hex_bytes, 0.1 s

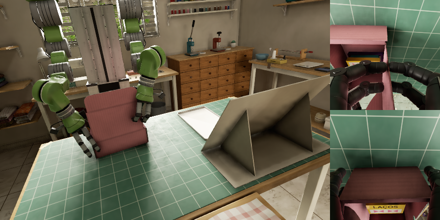R -340 411 648, 32 94 13, -39 0 92, 126, tips 19 -74 147, 18 74 146, -18 80 143, -18 -76 145. L -147 340 664, -37 91 -17, 40 -1 -92, 1, tips 18 11 128, 18 -5 125, -18 -9 127, -18 12 129. Base. Camera 453, -4 41 91, 100 9 0

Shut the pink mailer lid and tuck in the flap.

800800800800800800000800800800800800800800800800800800800800800800800800800F8A7F380E80F8007F28018007E680780081A80F800800800
